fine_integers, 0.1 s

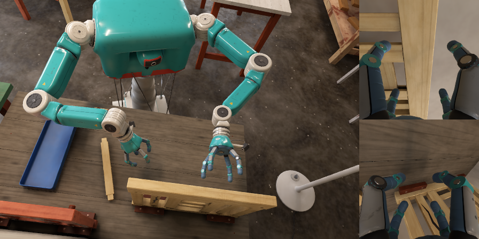R 547 -106 124, 41 37 -83, 71 45 54, 64, tips 0 -38 123, 38 0 123, 0 39 123, -38 0 123. L 722 123 317, 94 -35 1, 24 66 71, 117, tips 0 66 123, 66 0 123, 0 -65 123, -65 0 123. Base. Camera 857 -154 1026, -43 24 -87, 25 96 14
54737,-10587,12396,13363,25052,8040,6376,0,-3832,12312,3819,0,12328,0,3884,12313,-3820,0,12326,72164,12258,31670,8496,13255,3384,11705,0,6550,12327,6552,0,12303,0,-6495,12333,-6522,0,12349,0,0,0

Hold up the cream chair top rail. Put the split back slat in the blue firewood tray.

55745,-10142,12232,11573,25050,6844,6370,0,-3825,12304,3827,0,12321,0,3850,12308,-3828,0,12319,72127,12194,31668,8500,13260,3379,11716,0,6542,12331,6500,0,12348,0,-6587,12372,-6555,0,12341,-5,0,1
